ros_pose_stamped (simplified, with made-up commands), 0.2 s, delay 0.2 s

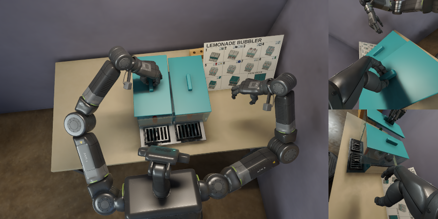R 442 -409 302, -4 -6 -100, 57 82 -7, 62, tips 15 8 125, 24 85 126, 7 85 125, -10 40 66, -22 39 59. L 546 -8 351, 3 0 -100, 2 100 0, 13, tips 15 -32 124, 24 -60 125, 6 -60 124, -10 -43 56, -22 -42 51. Base. Camera 30 2 1343, 36 -5 -93, -12 -99 1
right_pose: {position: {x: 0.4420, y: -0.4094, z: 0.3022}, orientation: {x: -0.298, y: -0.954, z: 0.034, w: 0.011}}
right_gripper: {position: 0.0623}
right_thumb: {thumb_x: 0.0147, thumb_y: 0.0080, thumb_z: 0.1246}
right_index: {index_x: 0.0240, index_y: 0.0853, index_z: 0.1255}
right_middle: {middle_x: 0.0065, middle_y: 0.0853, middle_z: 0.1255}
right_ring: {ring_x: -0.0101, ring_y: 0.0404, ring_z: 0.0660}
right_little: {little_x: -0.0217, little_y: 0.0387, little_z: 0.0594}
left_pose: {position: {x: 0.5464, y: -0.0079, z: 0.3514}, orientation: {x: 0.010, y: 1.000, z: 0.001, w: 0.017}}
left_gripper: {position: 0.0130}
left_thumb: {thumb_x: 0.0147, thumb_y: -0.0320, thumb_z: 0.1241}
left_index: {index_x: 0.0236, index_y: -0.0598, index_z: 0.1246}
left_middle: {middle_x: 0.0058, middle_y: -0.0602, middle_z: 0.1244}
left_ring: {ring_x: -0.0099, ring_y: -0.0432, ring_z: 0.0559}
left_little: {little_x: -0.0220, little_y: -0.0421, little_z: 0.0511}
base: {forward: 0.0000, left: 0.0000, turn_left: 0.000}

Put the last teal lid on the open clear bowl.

right_pose: {position: {x: 0.4419, y: -0.4095, z: 0.3023}, orientation: {x: -0.298, y: -0.954, z: 0.034, w: 0.011}}
right_gripper: {position: 0.0624}
right_thumb: {thumb_x: 0.0147, thumb_y: 0.0081, thumb_z: 0.1246}
right_index: {index_x: 0.0240, index_y: 0.0855, index_z: 0.1255}
right_middle: {middle_x: 0.0065, middle_y: 0.0855, middle_z: 0.1255}
right_little: {little_x: -0.0214, little_y: 0.0386, little_z: 0.0595}
left_pose: {position: {x: 0.5454, y: -0.0068, z: 0.3469}, orientation: {x: 0.005, y: 1.000, z: 0.022, w: 0.012}}
left_gripper: {position: 0.0000}
left_thumb: {thumb_x: 0.0164, thumb_y: -0.0495, thumb_z: 0.1182}
left_index: {index_x: 0.0216, index_y: -0.0510, index_z: 0.1220}
left_middle: {middle_x: 0.0055, middle_y: -0.0528, middle_z: 0.1211}
left_ring: {ring_x: -0.0100, ring_y: -0.0426, ring_z: 0.0561}
left_little: {little_x: -0.0215, little_y: -0.0417, little_z: 0.0510}
